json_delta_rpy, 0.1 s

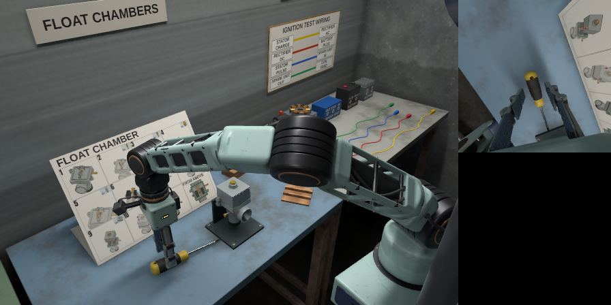R 417 419 55, 0 0 -100, 100 -5 0, 52. Base. Camera -198 622 719, 71 -47 -52, -56 -82 -3

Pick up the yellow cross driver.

{"arm": {"position": {"x": -0.5, "y": -0.7, "z": -6.7}}}
